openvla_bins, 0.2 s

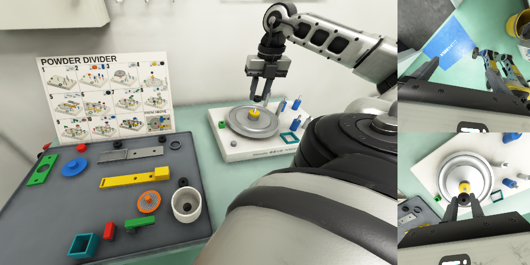R 196 -121 516, 0 75 66, 100 4 -5, 28. L -428 359 -63, 0 74 67, 68 -49 55, 110. Base. Head -47 42. Camera 422, 0 -74 -67

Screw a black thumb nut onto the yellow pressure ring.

130 135 134 128 128 127 36 128 128 128 128 128 128 255 128 128 128 128 128
